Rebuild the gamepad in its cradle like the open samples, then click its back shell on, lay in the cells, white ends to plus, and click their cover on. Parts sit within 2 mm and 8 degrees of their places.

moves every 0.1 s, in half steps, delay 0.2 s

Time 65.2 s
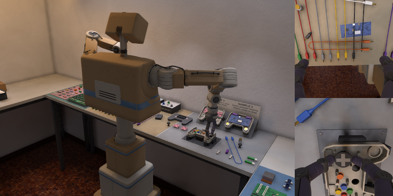C521 R593691591500600500434500425030t500475646i500522647e595590547 L450652696500600500579500439126t500575646i500426647e400561699

Rt500501500i500499500
Rt500499500i500501500
Rt500497500i500503500
hold
Rt500499500i500502500
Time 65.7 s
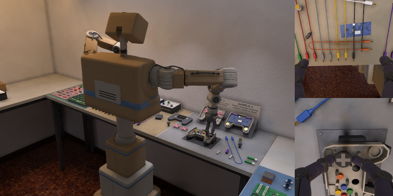C521 R593691592500600500434500425031t500475646i500523647e595590547 L450652696500600500579500439126t500575646i500426647e400561699

Rt500501500
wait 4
R496498498
hold
hold
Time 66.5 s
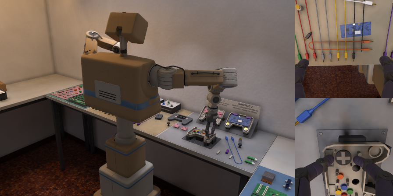C521 R593691592500600500434500425034t500474646i500525647e595590547 L450652696500600500579500439126t500575646i500426647e400561699

R499498498i500501500
hold
R499494498
R499476498
R504458495500496500500
R531458479500476500500
R565468463500452500500
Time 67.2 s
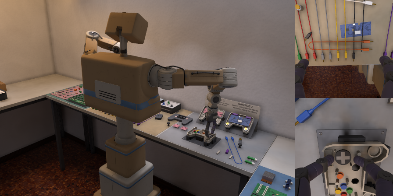C521 R593690591500600501434500425035t500474646i500526647e595589546 L450652696500600500579500439126t500575646i500426647e400561699

R587482450499428498500
R592492447499412498500
R592498447499404498500e499508484
R587500450502406499500e497516492
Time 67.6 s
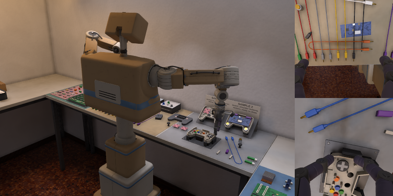C521 R604684585500600500458500409035t500474646i500526647e595586539 L450652696500600500579500439126t500575646i500426647e400561699

R587508450502408499500e501520502
R581518452501418497500e502518518
R562528463498438497500
R539530476499460498500
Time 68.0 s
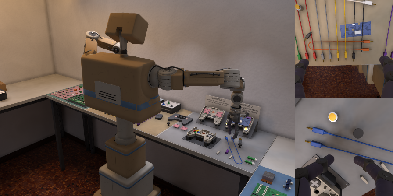C521 R623685575499600501522501402035t500474646i500526647e595588536 L450652696500600500579500439126t500575646i500426647e400562698

R518518490501480497500
hold
hold
hold
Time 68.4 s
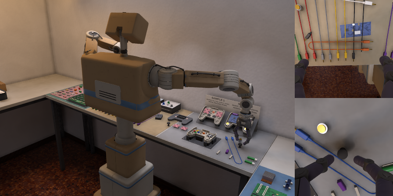C521 R633690569499600500551501414035t500474646i500526647e595592541 L450652696500600500579500439126t500575646i500426647e400561699

hold
hold
R496498501
hold
R496496501
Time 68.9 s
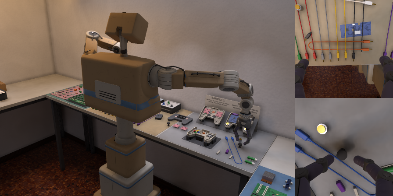C521 R633691569500600501552500414035t500474646i500526647e595592541 L450652696500600500579500439126t500575646i500426647e400561699

hold
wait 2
R495508503t500505500i500494499
R493518505
R495520503t500505500i500494500
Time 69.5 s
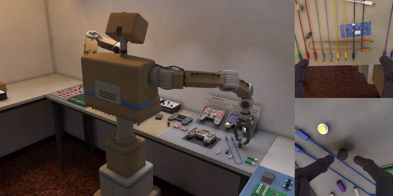C521 R633691570500600500552500414035t500474646i500526647e595592541 L450652696500600500579500439126t500575646i500426647e400561699

R498514501t500505500i500495500
R497508499500500500500t500505500i500495500
Rt500505500i500495500
Rt500501499i500498499
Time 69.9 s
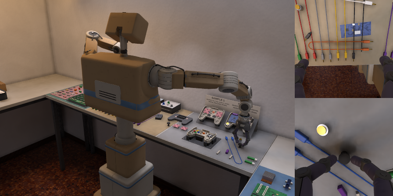C521 R633695570500600500552500414023t500480646i500520647e595594542 L450652696500600500579500439126t500575646i500426647e400561699

Rt500500499
hold
hold
hold
R497490499
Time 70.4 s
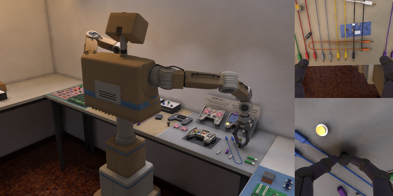C521 R633695570500600500552500414020t500481646i500518646e595594543 L450652696500600500579500439126t500575646i500426647e400561699

R494480499i500499500
R485460503
R471444510
R439438524
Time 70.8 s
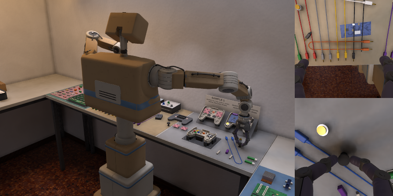C521 R632694570500600500552500414020t500481646i500518646e595593542 L450652696500600500579500439126t500575646i500426647e400561699

R413446535
R394466540
R385482544
R386494546
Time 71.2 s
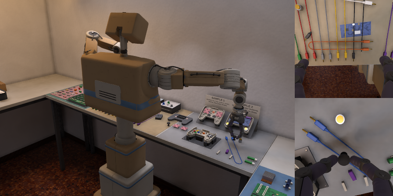C521 R622683575501600501552500414021t500481646i500519647e595588535 L450652695500600500579500439126t500575646i500426647e400561699

R386498546
R399500540
R410502535e504496548 Le504500499
R431506527t500501500
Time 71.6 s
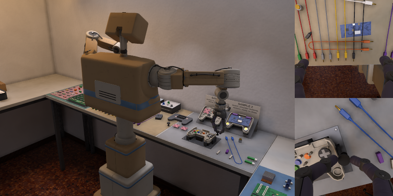C521 R600682584501600500552500414021t500481646i500519647e595587537 L450652696500600500579500439126t500575646i500426647e400561699

R452508518
R472506509
hold
hold
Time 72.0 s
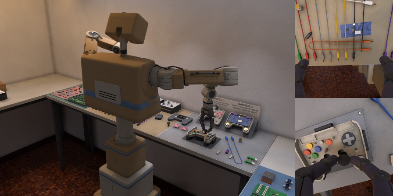C521 R585683591500600500552500414021t500481646i500519647e595587545 L450652696500600500579500439126t500575646i500426647e400561698

hold
hold
hold
R501496497
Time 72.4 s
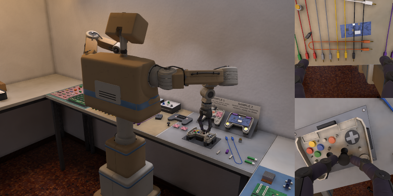C521 R584683591500600500552500414021t500481646i500519647e595588546 L450652696500600500579500439126t500575646i500426647e400561698

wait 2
R499498498
hold
R499500498
R499510498
R497522499
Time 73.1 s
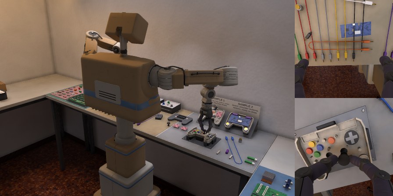C521 R584683591500600500552500414021t500481646i500519647e595588545 L450652696500600500579500439126t500575646i500426647e400561698

R497526499
R499526498
R498520497
R498516497
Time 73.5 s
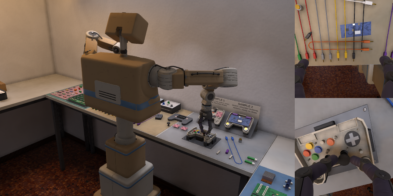C521 R584687591500600500552500414021t500481646i500519647e595590546 L450652696500600500579500439126t500575646i500426647e400561698

R497512499i500498499
R499508498
hold
hold
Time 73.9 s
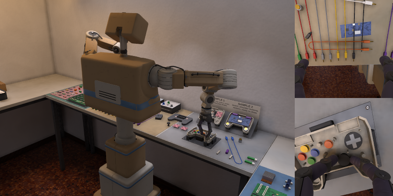C521 R584692591500600500552500414020t500481646i500518647e595592547 L450652696500600500579500439126t500575646i500426647e400561698

hold
Ri500499500
Rt500501500
Rt500499500i500501500
Rt500498500i500502500
hold
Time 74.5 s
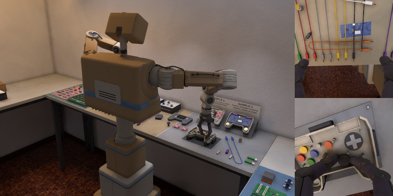C521 R584692591500600500552500414020t500481646i500518646e595592547 L450652696500600500579500439126t500575646i500426647e400561698

hold
hold
R497474499t500494500i500507500
R495452503500504500500t500492500i500508500
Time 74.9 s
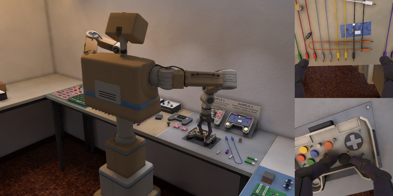C521 R584692591500600500552500414023t500480646i500519646e595592547 L450652696500600500579500439126t500575646i500426647e400561698

R472452524500524500500t500494500i500506500
R449468547499548498500t500498500i500502500
R435482561497570499500
R432490568500582500500t500501500e486500594
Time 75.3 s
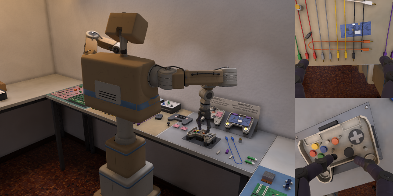C521 R581685594500600501542501409037t500473646i500526646e595589548 L450652695500600500579500439126t500575646i500426647e400561698

R435494564501588502500e482504587
R437496557501588502500e479508580
R443498551501588502500e476506575
R446498552500590500500e470494576
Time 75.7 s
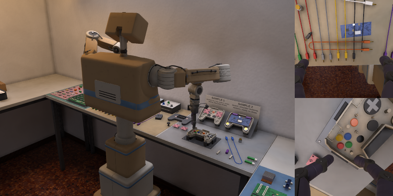C521 R568683608500600500486500401036t500473646i500526646e593589565 L450652696500600500579500439126t500575646i500426647e401561699

R447496550500588500500e467496573
R447498550500588500500e465504565
R446498552503590501500e462498565
R446498552502590499500e457500561
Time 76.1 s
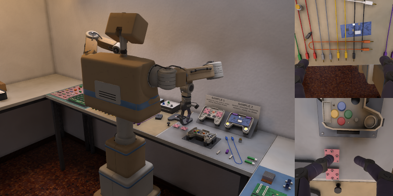C521 R557683618500600499431500427036t500473646i500526646e587589580 L450652696500600500579500439126t500575646i500426647e400561698

R442500554500590500500e451506563
R439504556501588502500e446506563
R438510559503582501500e441510562
R441520555502574499500
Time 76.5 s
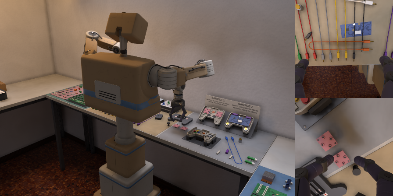C521 R545684630500600499402500482036t500473646i500526646e578590593 L450652696500600500579500439126t500575646i500426647e400561698

R454524543500556500500
R474526525501536502500
R488520511503518501500
hold
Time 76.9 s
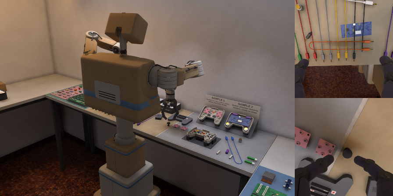C521 R535688641500600499404501527036t500473646i500526646e566593605 L450652696500600500579500439126t500575646i500426647e400561698

hold
hold
hold
hold
hold
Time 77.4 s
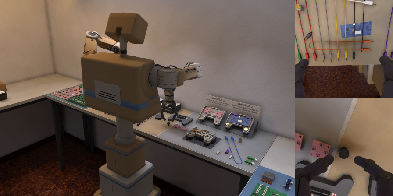C521 R534690642500600500405500532036t500473646i500526646e565596606 L450652696500600500579500439126t500575646i500426647e400561698

R502496496
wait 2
R499498496
hold
R499504496t500505500i500496500
R498516494
R498524494t500505500i500496500
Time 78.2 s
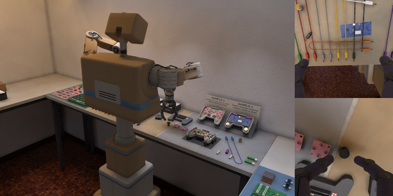C521 R534690642500600500405500532036t500473646i500526646e565596605 L450652696500600500579500439126t500575646i500426647e400561698

R498524494t500505500i500496500
R499516496t500505500i500496500
Rt500505500i500496500
Rt500505500i500496500
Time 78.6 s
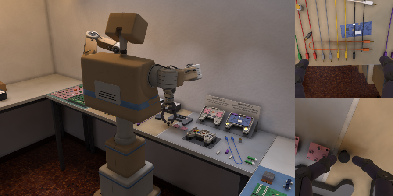C521 R534694641500600500405500532026t500480646i500522646e564599606 L450652696500600500579500439126t500575646i500426647e400561698

Rt500500499i500499500
Rt500499500
hold
Rt500501500
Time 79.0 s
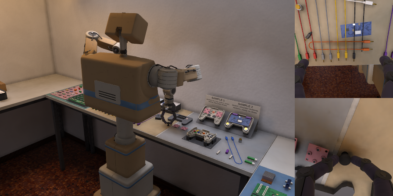C521 R534695641500600500405500532020t500483646i500520647e564600606 L450652696500600500579500439126t500575646i500426647e400561698

hold
Rt500502499
R501488497i500498500
R501472497
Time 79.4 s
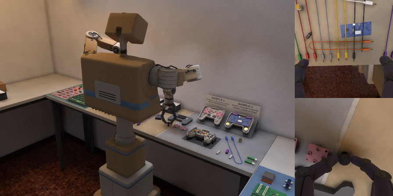C521 R534695641500600500405500532021t500482646i500520647e564600606 L450652696500600500579500439126t500575646i500426647e400561698

R510454486t500501500i500498499
R526440470e533454480
R549442447e552440460 Le503498501
R571456423e570448436
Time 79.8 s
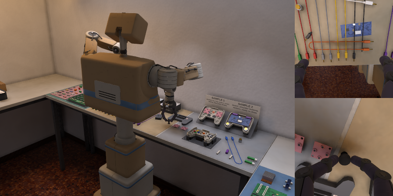C521 R535689640500600500405500532021t500483646i500520647e566597605 L450652696500600500579500439126t500575646i500426647e400561698

R586474405e581466413
R594488400
R592498404
R589500403
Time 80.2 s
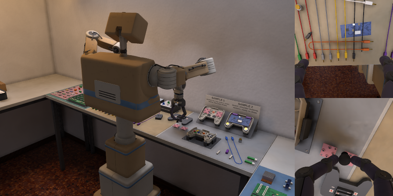C521 R550682624500600501405500532021t500483646i500520646e580587592 L450652696500600500579500439126t500575646i500426647e401561698

R585500408
R578500415
R562504431
R549508447
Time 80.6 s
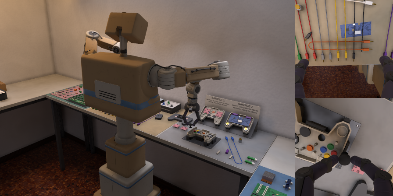C521 R568682605500600501405500532021t500483646i500520646e592586568 L450652696500600500579500439126t500575646i500426647e400561698

R531508467
hold
R499498496
hold
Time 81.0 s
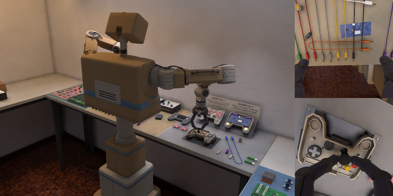C521 R577684596500600501405500532021t500483646i500520646e595587553 L450652696500600500579500439126t500575646i500426647e400561698

hold
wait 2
R497498499
hold
hold
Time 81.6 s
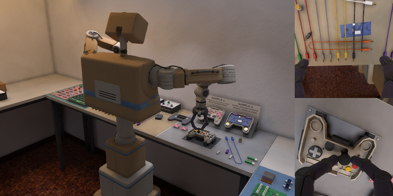C521 R577683596500600500405500532021t500483646i500520646e595587553 L450652696500600500579500439126t500575646i500426647e401561698

hold
R499510498500502500500
R500522500
R500526500
R499524498
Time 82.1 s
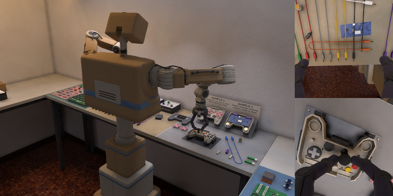C521 R577685596500600500406500533021t500483646i500520646e595588554 L450652696500600500579500439126t500575646i500426647e401561698

R499518498
R499514498
hold
hold
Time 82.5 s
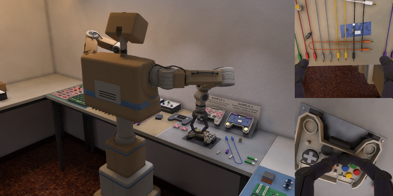C521 R577690596500600500406500533021t500483646i500520646e595591555 L450652696500600500579500439126t500575646i500426647e401561698

hold
Rt500501500i500499500
Rt500499500i500499500
Rt500498500i500502500
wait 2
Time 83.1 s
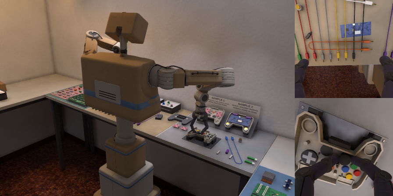C521 R577691596500600500406500533021t500482646i500520646e595592555 L450652696500600500579500439126t500575646i500426647e401561698

Rt500498500i500499500
Ri500499500
R499488498t500487500i500511500
R499470498t500486500i500514500
R487460513500492500500
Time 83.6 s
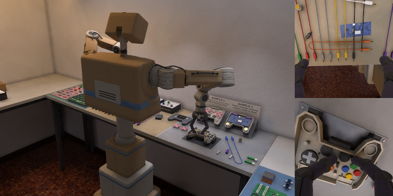C521 R577691596500600500406500533025t500479646i500521646e595592555 L450652696500600500579500439126t500575646i500426647e401561698

R472466536500478500500
R451478560500456500500t500498500
R440486579500436500500
R435492586500426500500e464488607
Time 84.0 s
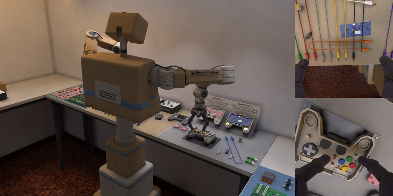C521 R574685599500600500404500526051t500466646i500534646e595589558 L450652695500600500579500439126t500575646i500426647e401561698

R435496583500422500500
R438500579500420500500
R436504580500418500500
R441518574500426500500
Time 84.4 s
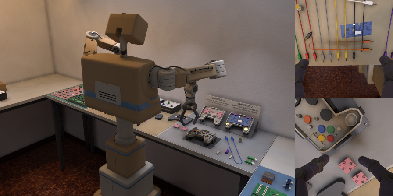C521 R562684616500600500402500478053t500465646i500535646e588587578 L450653696500600500579500439126t500575646i500426647e400562698

R449528567502438499500
R462536548503454501500
R478538527503468501500
R492528510503484501500
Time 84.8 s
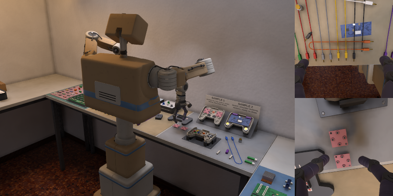C521 R551687632500600499426500433053t500465646i500535646e577588595 L450652696500600500579500439126t500575646i500426647e400562698

R498512501502494499500
hold
R498498497500500500500
hold
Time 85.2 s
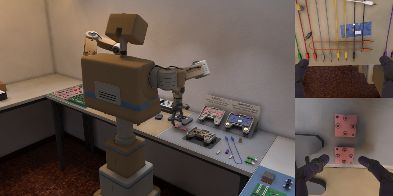C521 R547693636500600500438500422053t500465646i500535646e573593599 L450652696500600500579500439126t500575646i500426647e400562698

R501498497
R502504496t500505500i500495500
R501516494
R499522496500502500500t500505500i500495500
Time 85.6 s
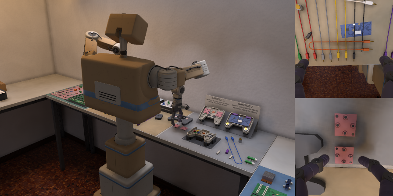C521 R547693636500600500438500422053t500465646i500535646e572593600 L450652696500600500579500439126t500575646i500426647e400562698

R501522497t500505500i500495500
R501516497t500506500i500495500
Rt500506500i500495500
Rt500501500i500499500
